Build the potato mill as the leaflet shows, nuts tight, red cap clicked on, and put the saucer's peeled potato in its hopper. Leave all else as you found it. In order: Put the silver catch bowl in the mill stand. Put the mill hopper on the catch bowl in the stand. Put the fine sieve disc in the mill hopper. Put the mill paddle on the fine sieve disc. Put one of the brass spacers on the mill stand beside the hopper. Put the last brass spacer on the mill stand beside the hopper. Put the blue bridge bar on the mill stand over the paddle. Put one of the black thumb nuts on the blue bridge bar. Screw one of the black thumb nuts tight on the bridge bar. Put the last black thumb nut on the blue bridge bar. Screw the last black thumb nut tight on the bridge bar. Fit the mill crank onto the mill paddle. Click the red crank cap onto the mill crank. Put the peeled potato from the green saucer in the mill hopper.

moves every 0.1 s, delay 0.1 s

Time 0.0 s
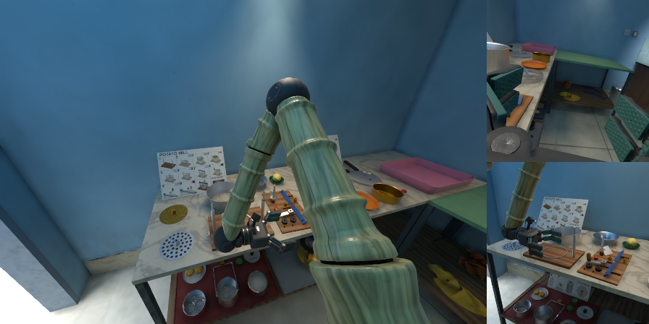C526 R540626359597507523522511403112e529512368

hold
B500500495
B502500484
B504500469
R501500500 B504500454
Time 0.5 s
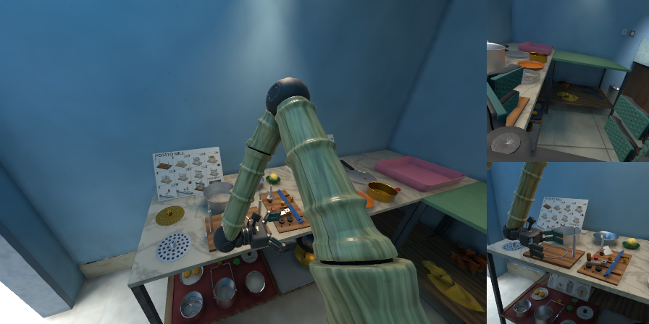C526 R540625359597507523522511403112e527512368

R502500500 B505500443
B507500436
R501500499 B507500432
B507500431
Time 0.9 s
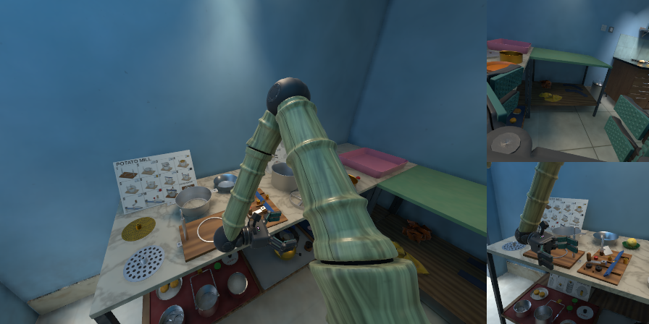C526 R540626359597507523522511403112e525512368

B507500435
B506500444
R498499500 B504500456
R498499500 B503500470
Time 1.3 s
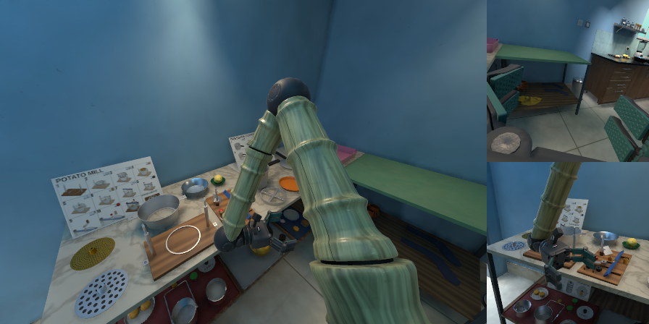C526 R540626359597507523522511403112e526512368

B502500486
R497500500
R497500500
hold
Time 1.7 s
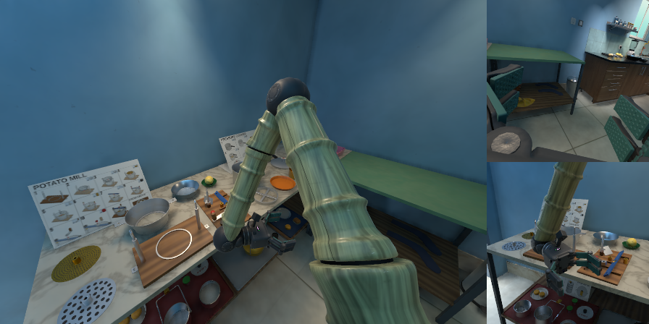C526 R540626359597507523522511403112e529512368

hold
hold
hold
R493495505509499505460e483483485
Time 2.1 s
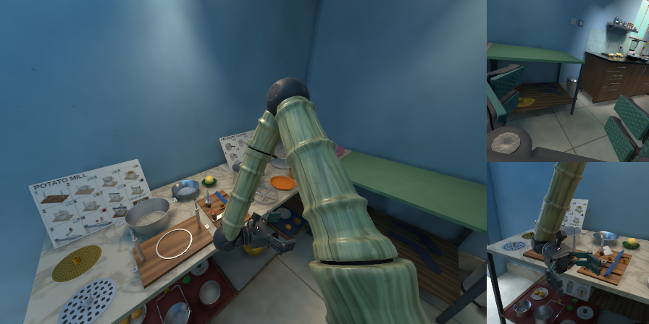C526 R540626359597507523522511403112e529512368

R487491512518499510460e464465468
R479487516525500514460e468461463
R475485519529500518460e488467469
R475486524532501521460
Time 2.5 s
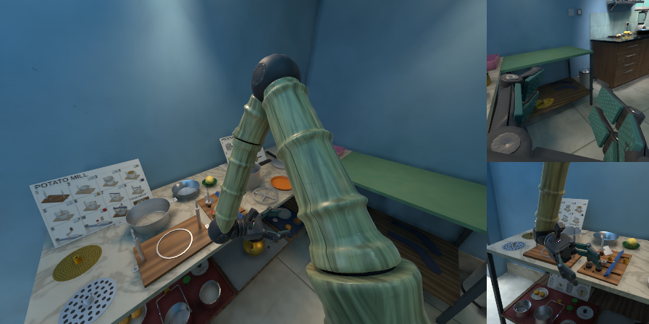C526 R533621365595515527518543411063e518501358

R475486525534502522500
R472486525534503523500
R471486525533505524500
R472488525533507525500
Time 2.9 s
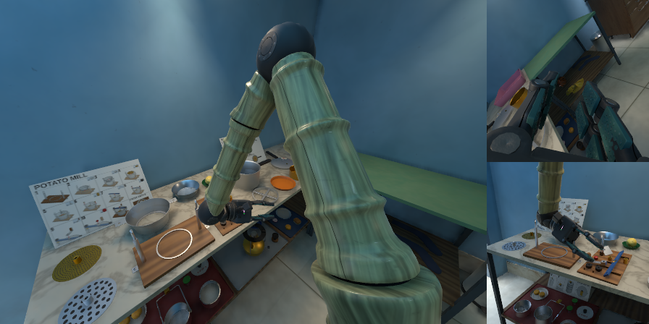C526 R521616376588531535492583445036e520490348

R473490525532507525500
R472490525531508526500
R472490525530510527500
R472492525529512527500
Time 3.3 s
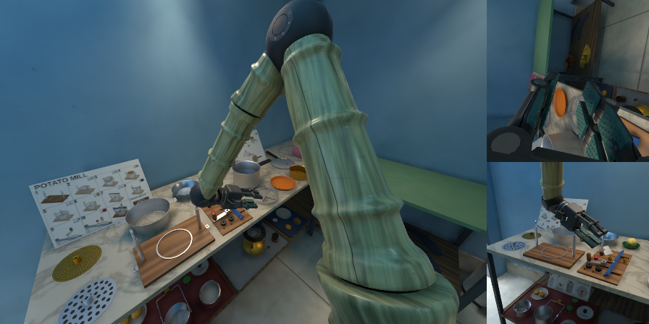C526 R509611387578545542453588492036e524484342

R472493526528513528500
R472494525527513529500
R473495524526514529500
R473496524525515529500
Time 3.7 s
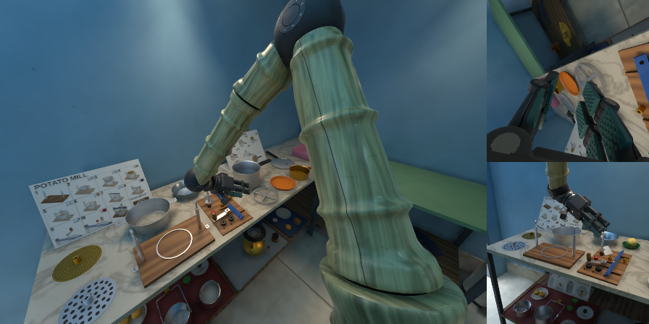C526 R496608398566557549425555537036e527481340

R472497525524516530500
R473497524522517531500
R474498524521518531500
R474499524520519531500
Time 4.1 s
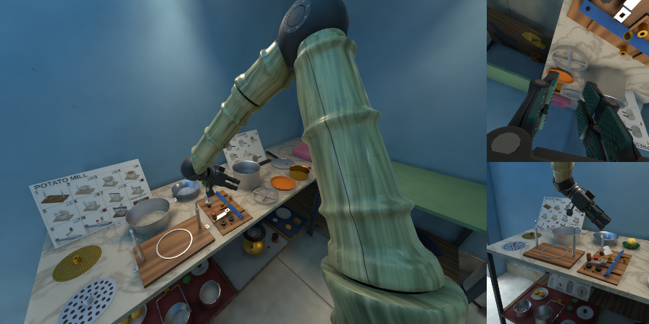C526 R484607409552565555427501568036e529482341

R473501523519519532500
R474502522518520533500
R474502522516520533500
R475502522514520533500
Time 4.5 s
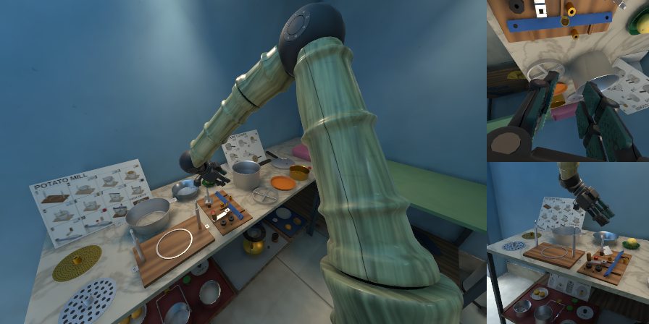C526 R473607419537571560464451579036e530484344

R476503522514521533500
R477505521512521533500
R476506521511521534500
R477506520510522535500
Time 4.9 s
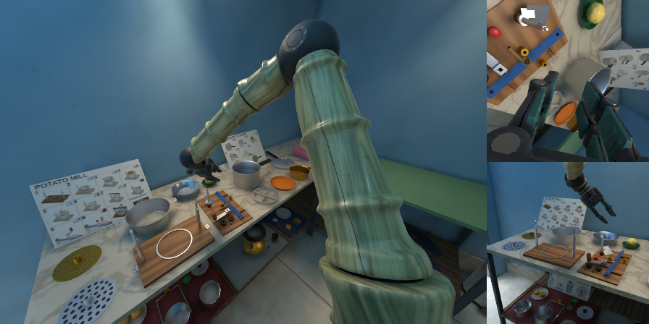C526 R462608429522573565520432570036e531488349

R478507519509522535500
R478508519507521535500
R479509518506521535500
R479510518505522535500
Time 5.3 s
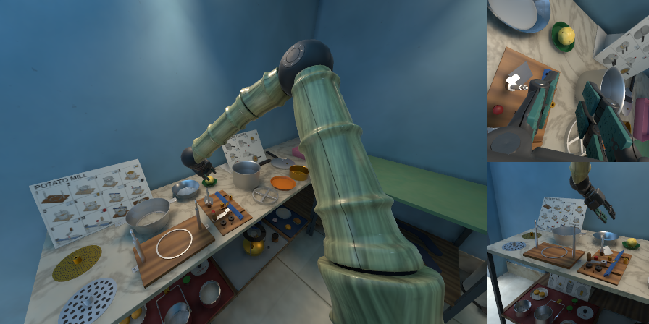C526 R452610438506572569573450546036e533495355

R479511518504521535500
R479513519502521536500
R478516520501522536500
R473524524501521532500
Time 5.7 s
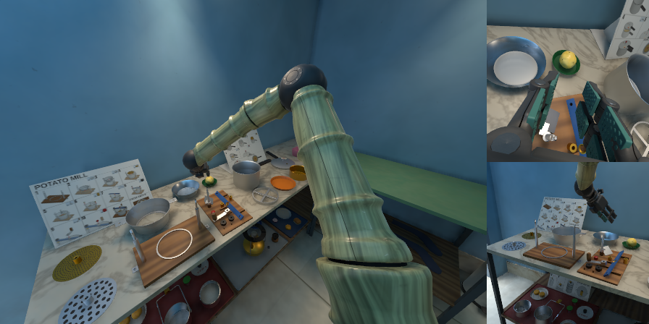C526 R442615446493569572599496514036e536505364

R468533528500519529500e483544526
R470543526499516522500
R477550521499514516500
R485545512499511511500e484545519
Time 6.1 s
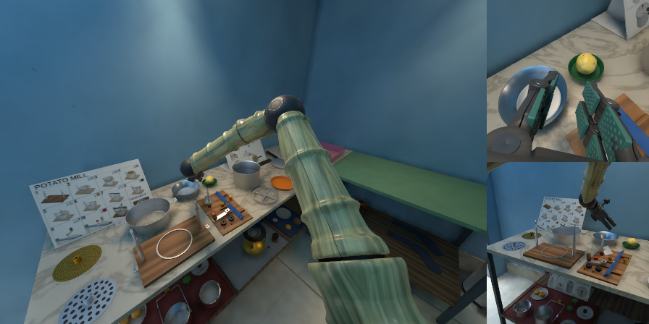C526 R430630458488566575593534485036e530523374

R493534505499508507500e494535514
R498519501500504504500
hold
R500501498
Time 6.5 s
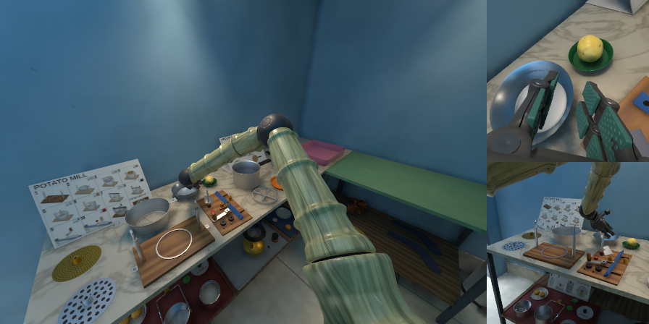C526 R426642461490565575587542475036e525537380

hold
hold
hold
hold
R502500500
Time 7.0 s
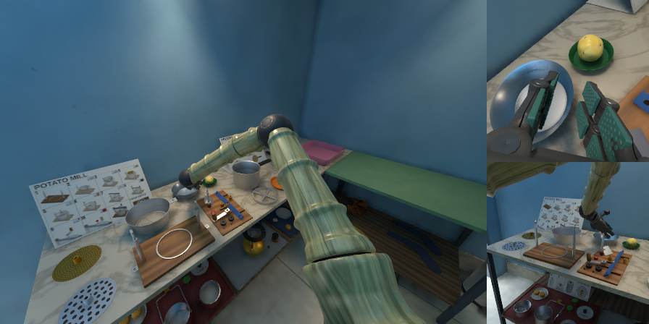C526 R427642460490565575587542475036e525537380

hold
hold
hold
hold
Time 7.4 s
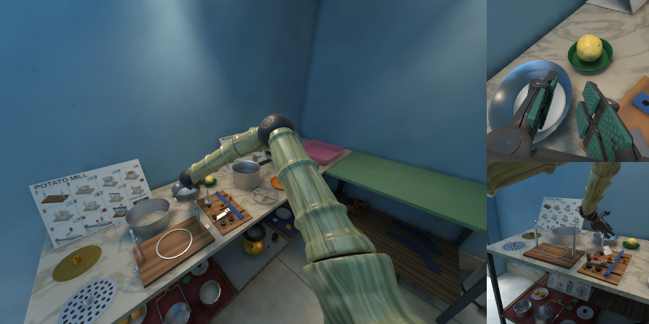C526 R427642460490565575587542475036e525537380

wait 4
R499499499
R498499499
hold
hold
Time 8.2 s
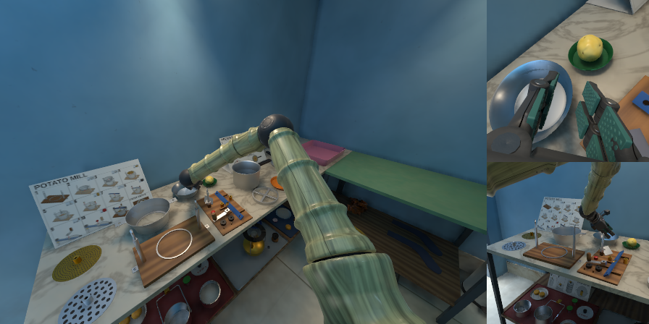C526 R427642460490565575587542475036e525537380

hold
R500511505
R500522510499501500500
R499527513
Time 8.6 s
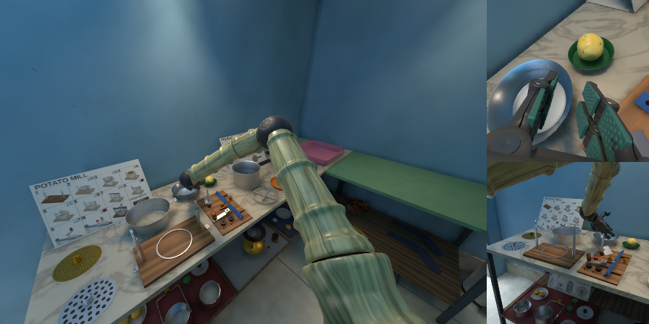C526 R427646462490566575587542475036e524539381

R498525512
R497519508
R496513505
hold
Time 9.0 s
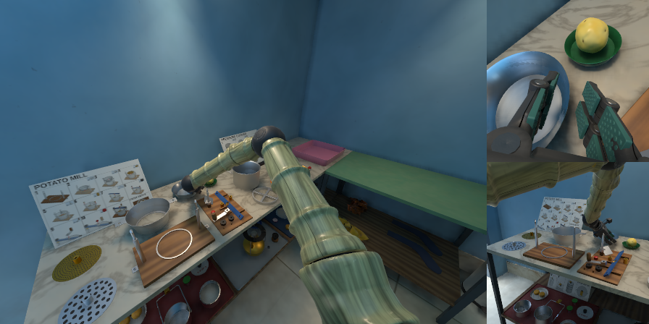C526 R426655466491566574587542474036e521547383

R499501500
R499499499
hold
R499500500500500500464
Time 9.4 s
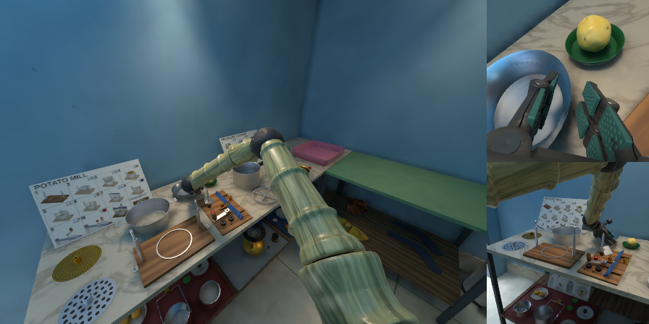C526 R425656467490566575587542474036e520549383

hold
hold
R501499500
hold
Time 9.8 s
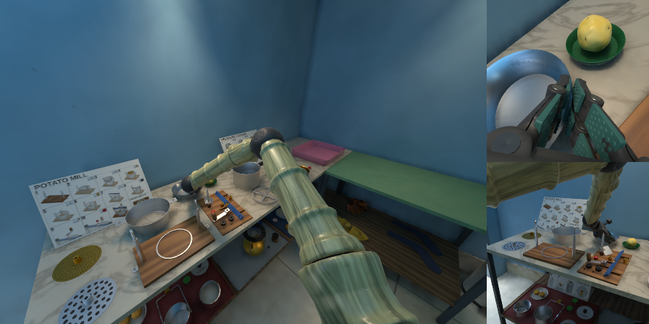C526 R425656467490566575587542474007e519549383

hold
R500497499
R500487499
R500473498
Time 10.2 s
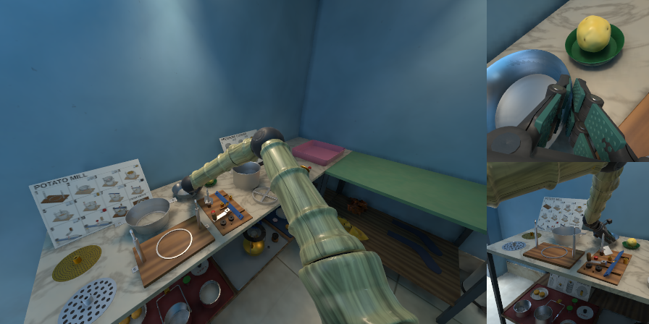C526 R426656467491566574587542474006e520548383

R501457492e510470492
R503447483500499500500
R505447471500497500500
R508454460500496501500
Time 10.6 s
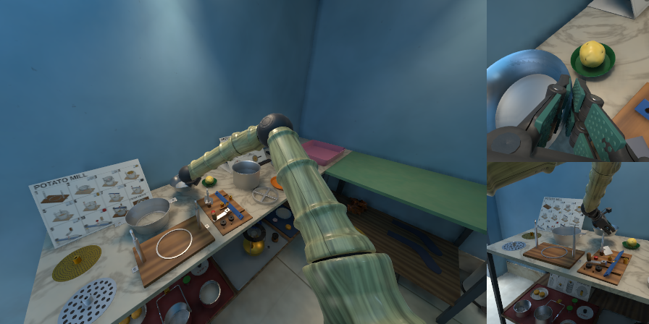C526 R426637462489566574588542476006e525537380

R510462452500495501500
R511467447500494501500
R511471445500494501500
R513473445500494501500
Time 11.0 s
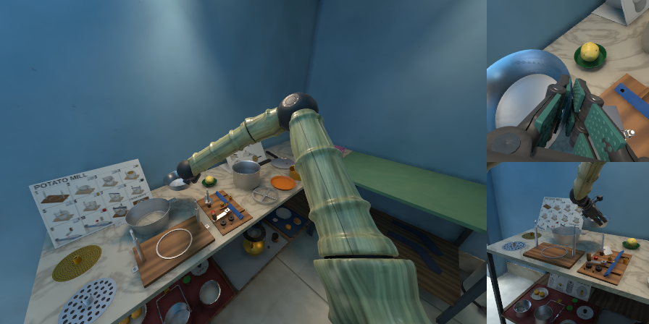C526 R431620440482565574589543484006e539521374

R513476443500494501500e528475484
R513478442500494501500e525477484
R512482441499495501500e524481485
R512486440499494501500e521484486
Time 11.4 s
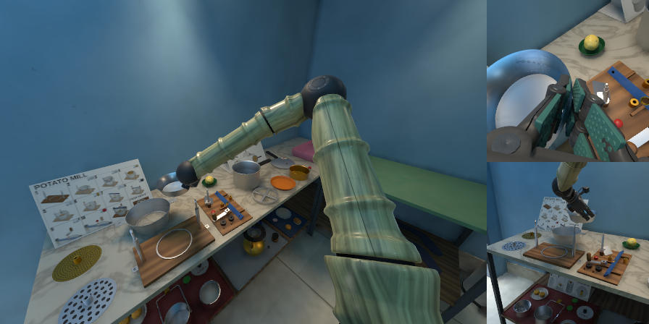C526 R436610415474564572589545492006e552510368

R512491439499494501500e520488489
R512497439499493501500e517492492
R511512446500493501500
R509528456500493501500
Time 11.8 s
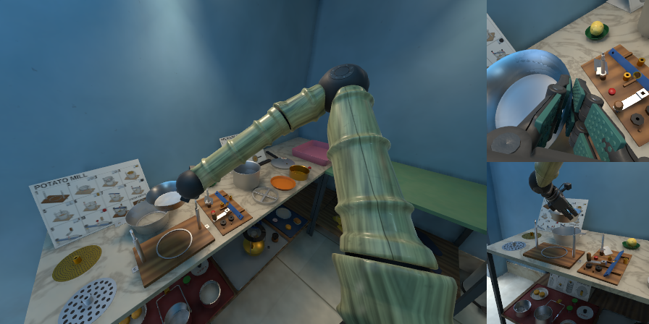C526 R442607389466564569589546501006e560505363

R505545470499494501500
R502557483499495501500
R501560493e479540527
R500557497
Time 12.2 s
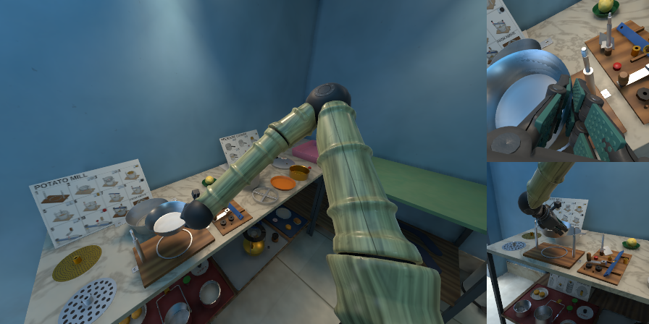C526 R444628378460564566588547508006e557515370

R500544498e490542522
R500529499e503540518
R500514499e507525511
Re504509504
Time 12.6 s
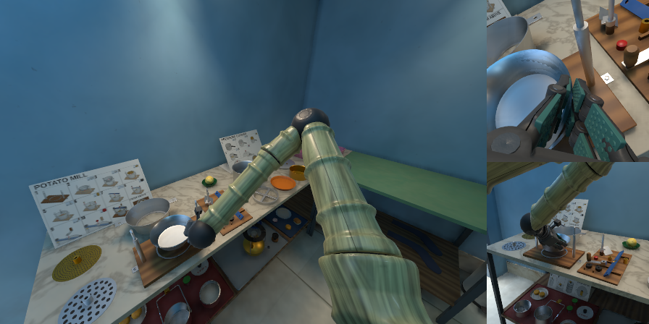C526 R444645377460564566588547508006e552532379

hold
hold
R501500500500500501500
hold
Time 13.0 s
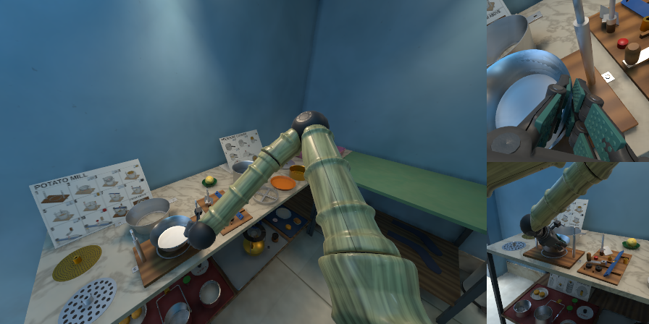C526 R444645377460564566588547508006e552535381

R498504499500500499500e497504502
R495512499500500495500e491515506
R495517500500500495500e491520508
R498514500e494515505
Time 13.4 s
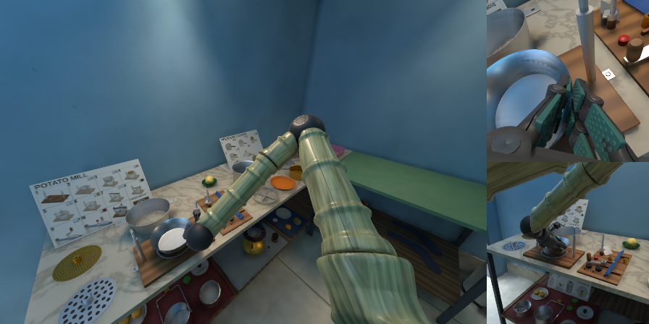C526 R443648377463566566590543508006e551538382

R500507499e497508502
Re500503501
R499500499
hold
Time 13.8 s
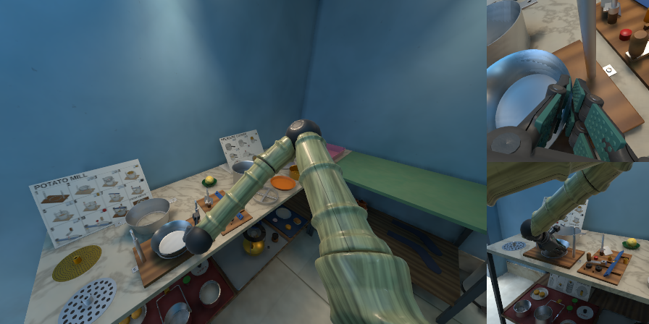C526 R442652377463566566590543508006e549542383

hold
R500499500500500500529
hold
R499500499
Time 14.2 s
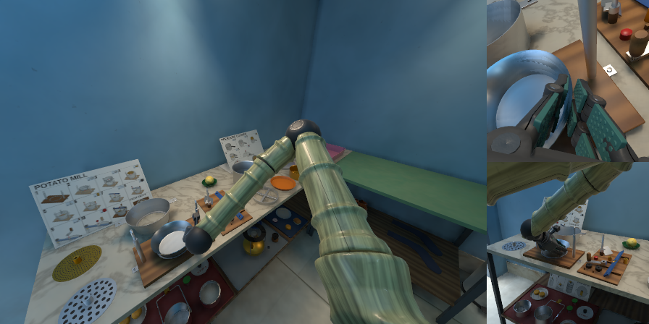C526 R442652377463566566590543508021e549542383

R500500499
R504493498
R510481495
R513465493
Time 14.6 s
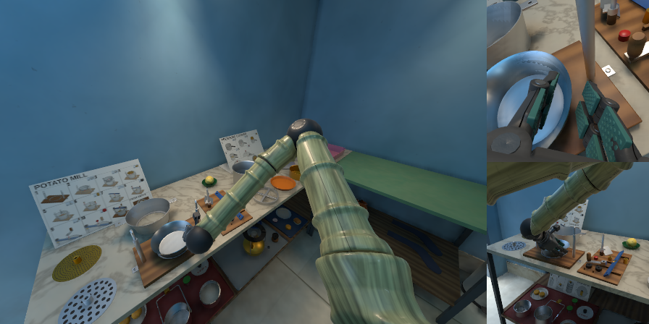C526 R444650376463566566590543508036e550541383

R512450494501500499500
R504442500502500498500
R492440509503501497500
R481443517504501496500
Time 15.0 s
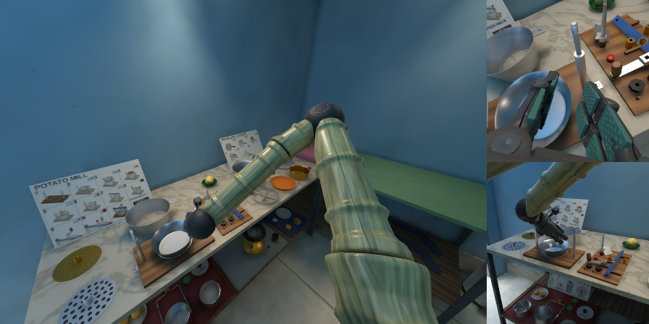C526 R447628376464565567591541509036e560528377

R472447522505501495500
R466457526506501496500
R461470530506501496500e465480490
R458489533505501496500e456491496
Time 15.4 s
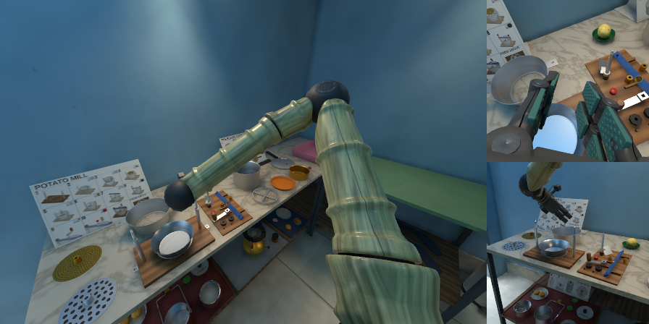C526 R434607386469562572593535511036e555513370

R455509535505501497500
R457527534506501497500
R462539530506500497500
R469547525504499498500
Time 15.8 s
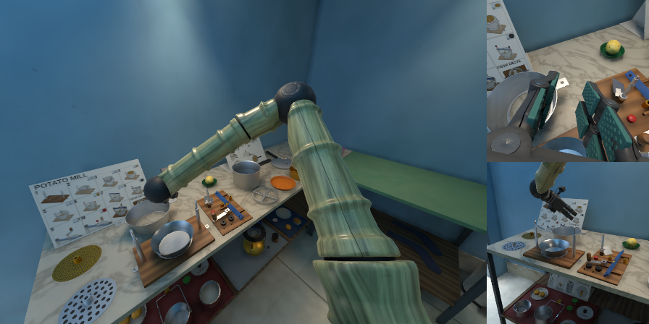C526 R415613401474558577595528511036e534514370

R477552521503500499500
R484547516
R489536510
R495521505
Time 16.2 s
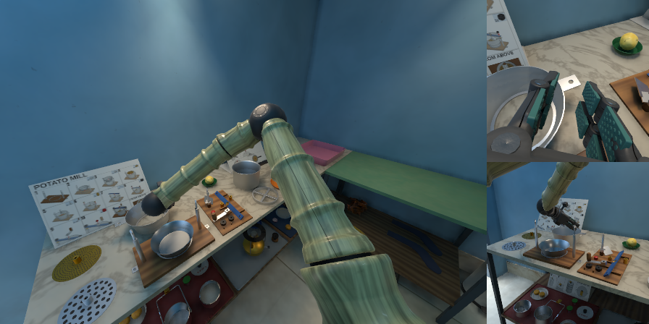C527 R406633410475556579596526512036e518528375

R499509502
R500503500500499500500
hold
hold
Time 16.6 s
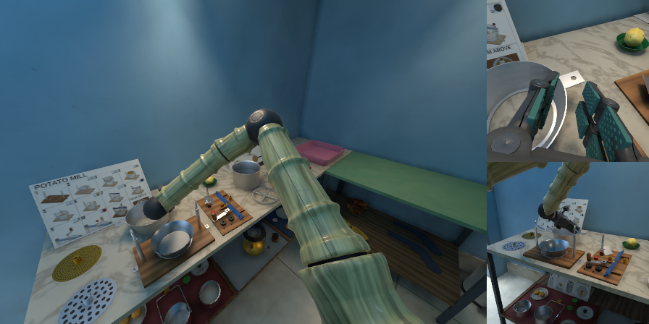C526 R405637411475556579596526512036e515533376

hold
R499510503e495505501
R496521507e491512503
R493526508
R493525508
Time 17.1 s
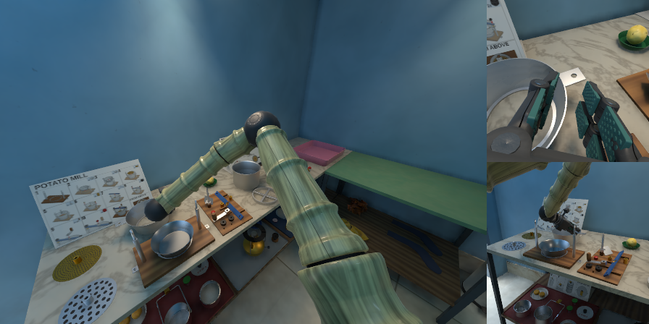C526 R404641413474556579596526513036e513535377

R494518506
R496512503
R498506501
hold
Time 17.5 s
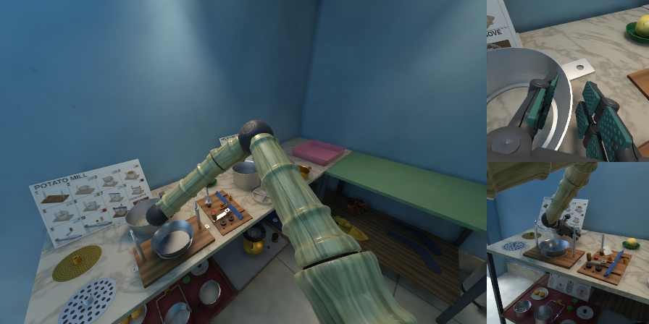C526 R401650415475556579596526512036e509542378

hold
hold
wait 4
R501500501500500500464
hold
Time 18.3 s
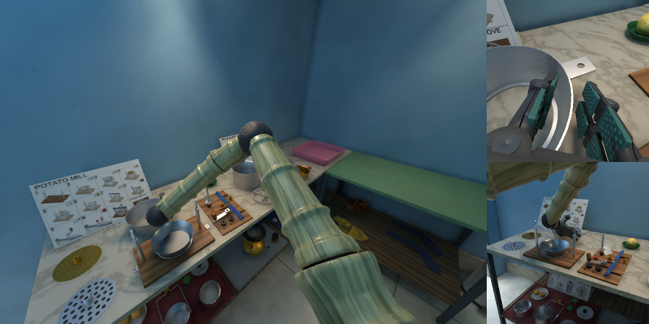C526 R401650415474556579596526513036e509542379

hold
hold
hold
hold
hold
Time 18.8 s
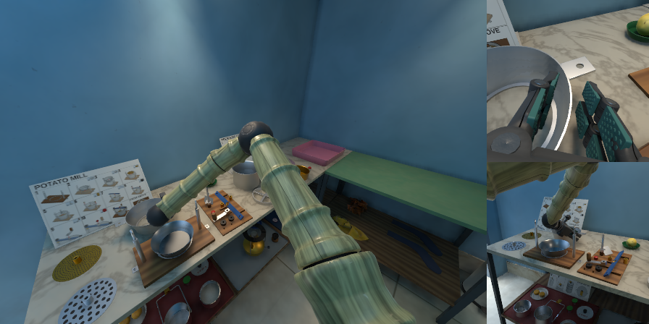C526 R402650416474556579596526513032e509542379

hold
hold
hold
R500494499
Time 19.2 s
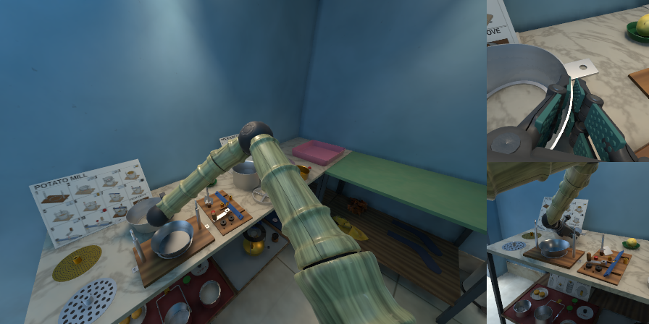C526 R402650416474556579596526513006e509542379

R501482499
R507470495
R516462487
R523457480500500502500e530467493
